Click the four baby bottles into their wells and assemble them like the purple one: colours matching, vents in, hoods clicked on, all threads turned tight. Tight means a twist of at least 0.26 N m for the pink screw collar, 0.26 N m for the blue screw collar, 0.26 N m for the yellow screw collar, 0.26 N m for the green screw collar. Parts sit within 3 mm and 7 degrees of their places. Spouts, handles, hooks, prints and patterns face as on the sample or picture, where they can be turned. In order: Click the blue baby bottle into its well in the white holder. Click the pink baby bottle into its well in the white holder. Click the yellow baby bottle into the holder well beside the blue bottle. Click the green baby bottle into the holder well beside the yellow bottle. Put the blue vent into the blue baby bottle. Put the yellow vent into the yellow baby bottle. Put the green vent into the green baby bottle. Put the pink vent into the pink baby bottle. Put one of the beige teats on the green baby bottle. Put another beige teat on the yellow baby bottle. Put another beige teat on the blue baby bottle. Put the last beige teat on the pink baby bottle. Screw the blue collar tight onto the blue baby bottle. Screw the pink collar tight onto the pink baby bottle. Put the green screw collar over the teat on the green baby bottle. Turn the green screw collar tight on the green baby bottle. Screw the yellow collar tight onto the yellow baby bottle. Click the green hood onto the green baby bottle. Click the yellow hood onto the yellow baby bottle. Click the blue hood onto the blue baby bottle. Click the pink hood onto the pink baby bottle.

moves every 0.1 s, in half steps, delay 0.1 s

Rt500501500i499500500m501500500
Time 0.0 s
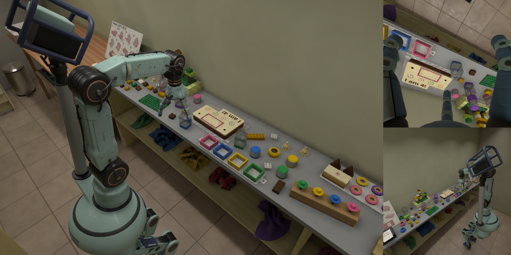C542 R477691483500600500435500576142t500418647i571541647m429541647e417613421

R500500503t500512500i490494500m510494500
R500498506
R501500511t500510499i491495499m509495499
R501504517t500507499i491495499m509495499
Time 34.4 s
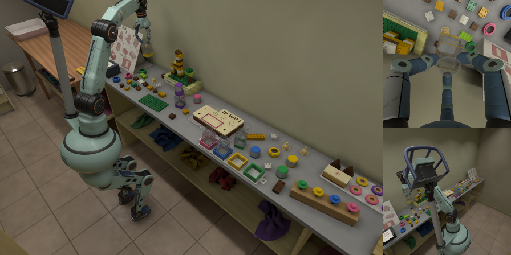C542 R419680655500600500436500577035t500476646i524514646m479512646e385632576

B501491500
B501489500
B500487500
B500485500
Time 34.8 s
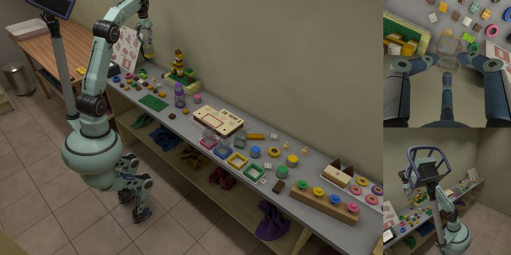C542 R422680652500600500436500577035t500476646i524514646m479512646e387632574

B501483500
B501482500
B501481500
B501479501
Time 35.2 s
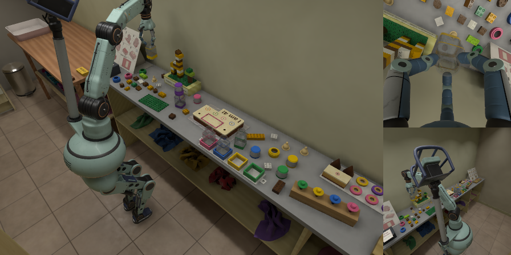C542 R428680646500600500436500577035t500476646i524514646m479512646e392632568

B502477501
B502475500
B501474500
B501473500
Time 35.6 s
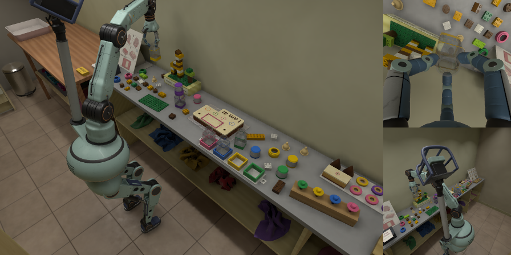C542 R433680640500600500436500577035t500476646i524514646m479512646e399632561

B502471500
B502470500
B502469500
B502467500
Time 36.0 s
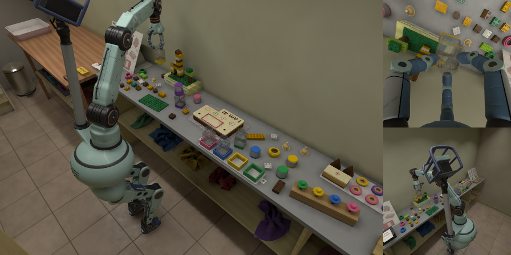C542 R443680630500600500436500577035t500476646i524514646m479512646e408632552

B502466501
B501465501
B502464500
B502464500
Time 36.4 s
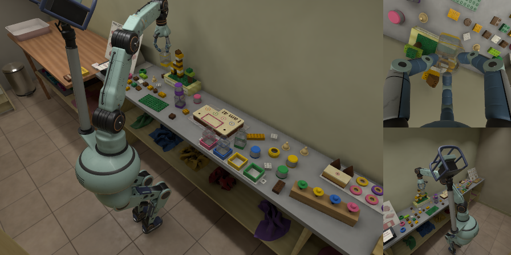C542 R452680620500600500436500577035t500476646i524514646m479512646e418632541

B502463500
B502462500
B502461500
B502461501
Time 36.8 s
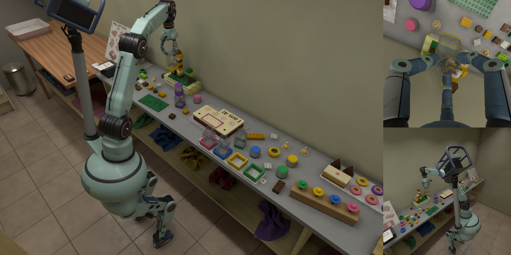C542 R465680607500600500436500577035t500476646i524514646m479512646e429632530

B502461501
B502460500
B502460500
Rm512491494 B503460500
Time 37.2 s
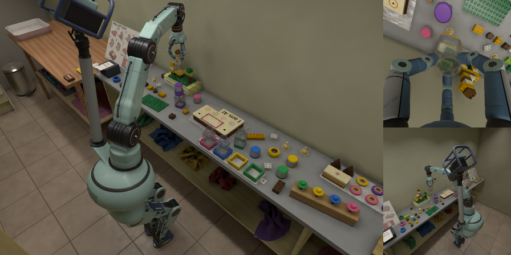C542 R475680596500600500436500577035t500476646i524514646m479512646e441632517

B503460501
B502459501
B502460500
B502460500
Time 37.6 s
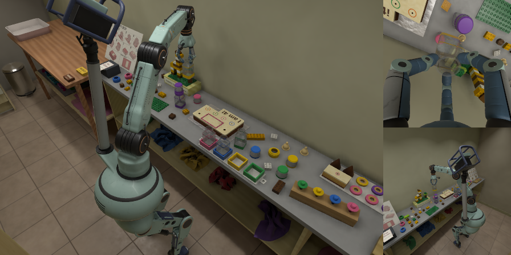C542 R489680581500600500436500577035t500476646i524514646m478512646e454632504

B502460500
B502461500
B502461500
B502461501
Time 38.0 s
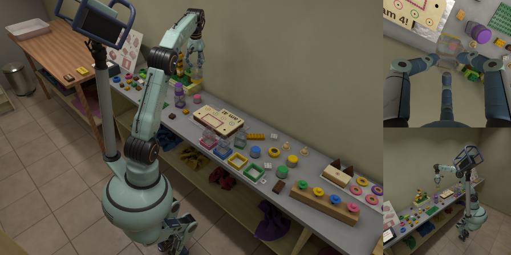C542 R501680569500600500436500577035t500476646i523514646m478512646e466632491

Rm513493495 B502462501
B502463500
B502464500
B502464500
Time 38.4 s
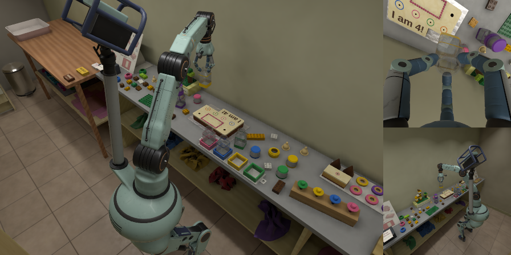C542 R513680557500600500436500577035t500476646i524514646m478512646e477632479

B502465500
B502466500
B502468501
B502468501
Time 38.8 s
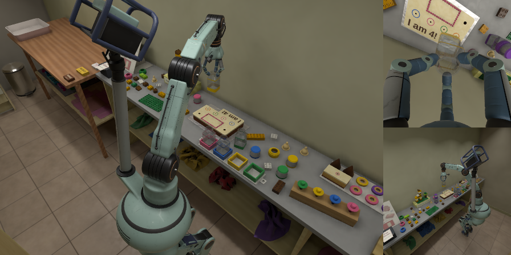C542 R523680546500600500436500577035t500476646i524514646m478512646e488632468

B502469500
B502471500
B501472500
B501474500
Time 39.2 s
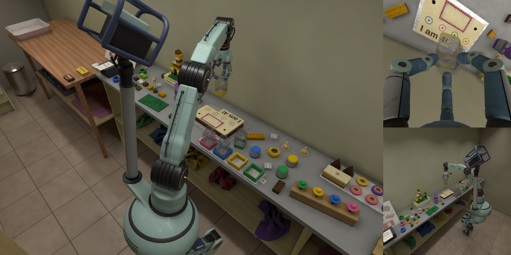C542 R533680536500600500436500576035t500476646i524514646m478512646e498632458

B501475500
B501477500
B502478500
B502480500
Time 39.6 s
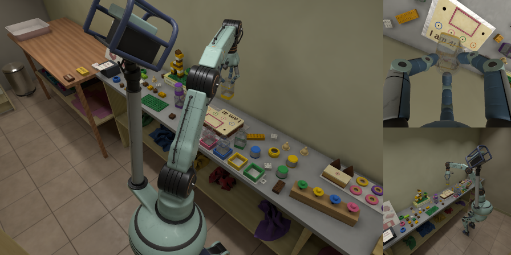C542 R540680528500600500436500576035t500476646i524514646m478512646e505632450

B501481501
B500483501
B501485500
B501486500
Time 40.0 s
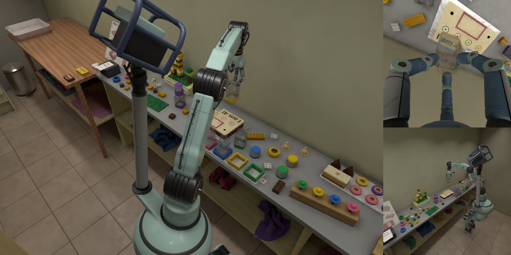C542 R545680522500600500435500576035t500476646i524514646m478512646e511632444

B501488500
B500490500
B500492500
B500494500
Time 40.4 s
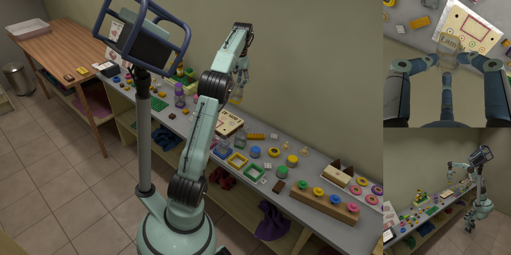C542 R549680519500600500435500576035t500476646i524514646m478512646e515632440

B501496500
hold
hold
hold
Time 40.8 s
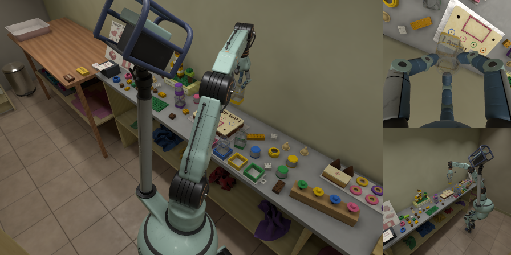C542 R550680518500600500435500576035t500476646i524514646m478512646e516632439

hold
hold
R500502484500502500500
R497508466
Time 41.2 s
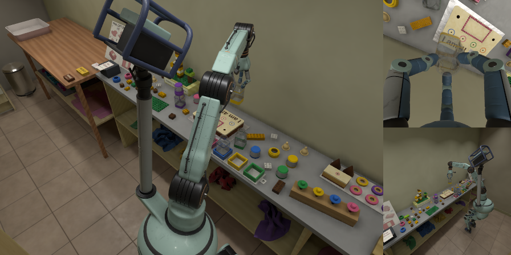C542 R550680518500600500436500576035t500476646i524514646m478512646e516632439

R497518442500504500500
R495528422500506500500
R496536410500506500500
R495542404500506500500
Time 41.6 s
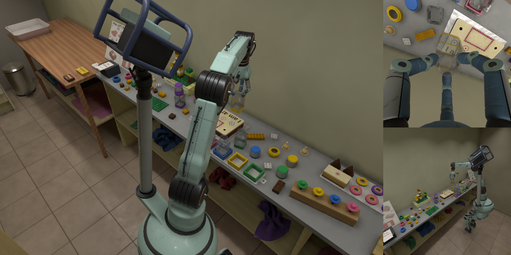C542 R549685504500600500438500579035t500476646i524514646m478512646e513624427

R495544401500506500500
R493544400499506502500
R493544400497506500500
R494544403497506500500
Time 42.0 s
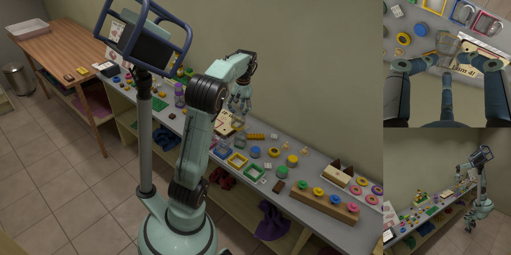C542 R548695482500600501442499581035t500476646i524514646m478512646e507616409

R495552407498506499500
R496560415500506500500
R496566431499504502500i488492495m513493494
R498568453497504500500
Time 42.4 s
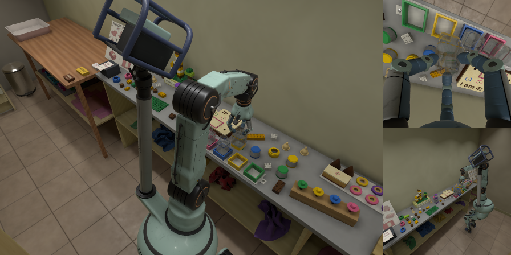C542 R547705464500600501445499584035t500476646i524514646m478512646e499614396

R499556476
R499540489
R500520497
hold
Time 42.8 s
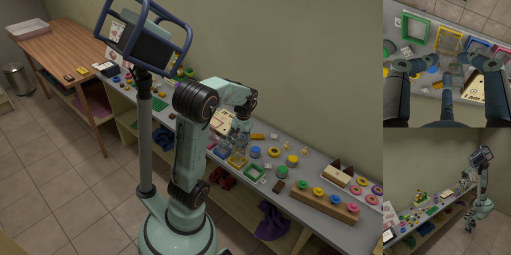C542 R546717457500600500447500585035t500476646i524513646m479512646e499613397

hold
hold
R500504500502504501500t500515493i481489490m519489490
R503510500502508501500t500518492i477487488m522487488
R503518500
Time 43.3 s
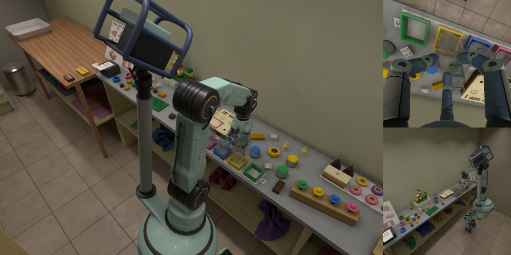C542 R546718457500600500448500585034t500476646i524513646m479512646e500614397

R502524501m522486487
R502528501
R500532500
R500532500
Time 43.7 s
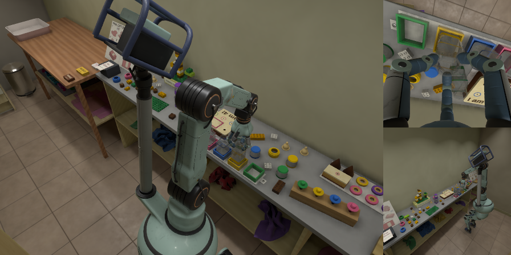C542 R547723457499600500450499586034t500476646i523513646m479512646e502614399

R500528500
R500524500
R500522500
R500526500
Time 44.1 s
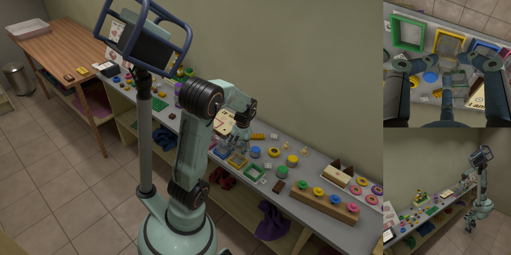C542 R546729457500600501450499587034t500476646i523513645m479512645e503615402

R500530500
R500530500499500502500
R500524500
R500510500
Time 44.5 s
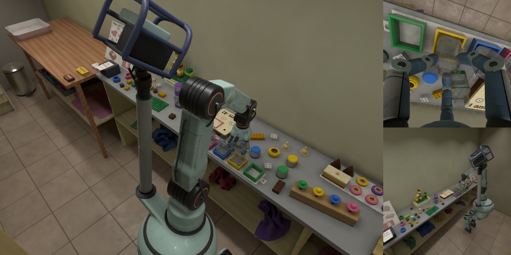C542 R547730457500600501450499587033t500476646i524513644m480511644e504615402

R500498500
R500498500
hold
hold
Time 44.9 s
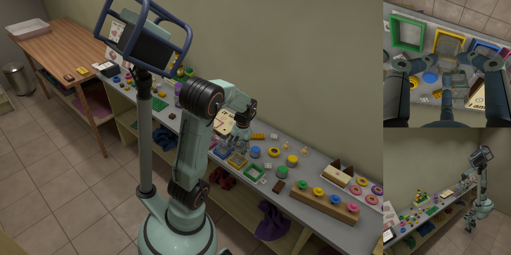C542 R546729458499600500450499587034t500476646i524513645m479511645e504615402

R501498498
R501496498
R500496500
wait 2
Rt500510496i488493495m512494495
R501498498t500501500i499500500m501500500
Rt500498500i502501500m498501500
R500496500t500496500i503502500m497502500
R500482500t500488500i509505500m491505500
R502466504t500488500i510506500m490506501
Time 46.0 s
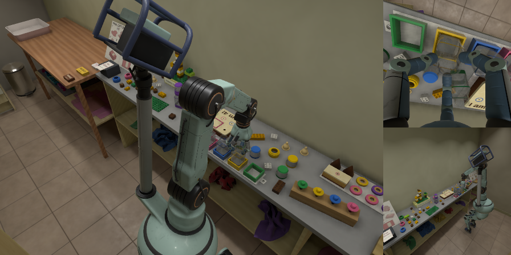C542 R547728457499600500450499587039t500474646i526515646m477513645e503615402

R506456524i505503501
R511458549
R518472578
R523488599
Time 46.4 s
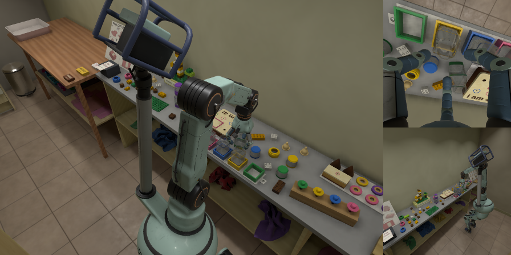C542 R548720463499600500450499587061t500462646i534519647m468518646e503615402

R524504602
R520514591501500498500
R513522561
R508524531501500498500
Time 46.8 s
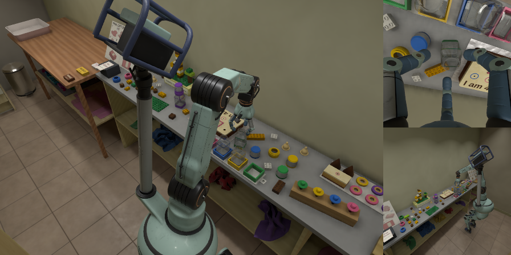C542 R553720484499600500450500587061t500461646i533519647m467519646e512620416

R504516511
hold
hold
hold
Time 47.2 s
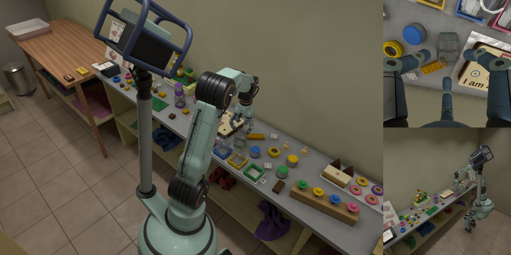C542 R554723488500600500450500587061t500461646i533519647m467519646e514622421

R499508502t500505500i495497500m504498500
R497516503
R497522503t500505500i495497500
R499526502t500504500i495497500m504498500
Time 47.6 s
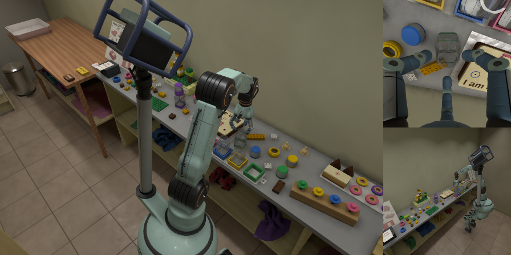C542 R554725488500600500450500587054t500465646i530517647m470517646e515622421

R500522500t500504500i495497500m504498500
R500516500t500504500i495497500
Rt500504500i495497500m504498500
R500504500t500504500i495497500m503498500
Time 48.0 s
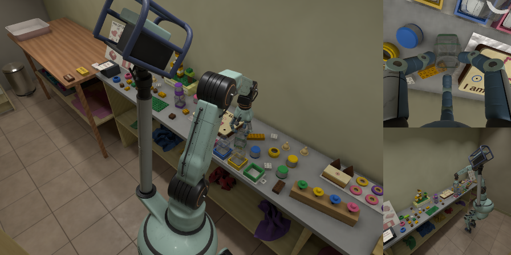C542 R553729488500600500450500587043t500470646i525514647m474515646e516623423

Rt500504500i499500499m503498500
Rt500501500i498499499m499500500
Rt500504498i493496497m505497498
Rt500507497i488493495m510494496
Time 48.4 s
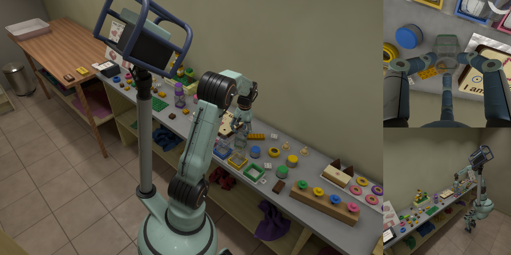C542 R553730488500600500450500587039t500472647i523514647m476514646e516623423

R500498500i489493496
R500482500t500507498
R501462498500502500500
R502436491500506500500i491494496
